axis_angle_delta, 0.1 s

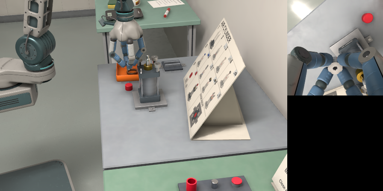R 481 -311 179, 0 0 -100, 99 -10 0, 17, tips 0 -18 155, 18 0 156, 0 18 156, -18 0 156. Base. Camera 98 -1490 767, 30 81 -51, 93 -37 -4

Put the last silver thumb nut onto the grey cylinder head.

position: 3.3 -1.2 1.2; rotation: 0.00 0.00 -1.00 6.7; gripper: 0.2; thumb: 0.0 1.6 -0.8; index: -2.6 0.0 -1.6; middle: 0.0 -2.5 -1.6; ring: 2.5 0.0 -1.6
base: 0.0 0.0 0.0
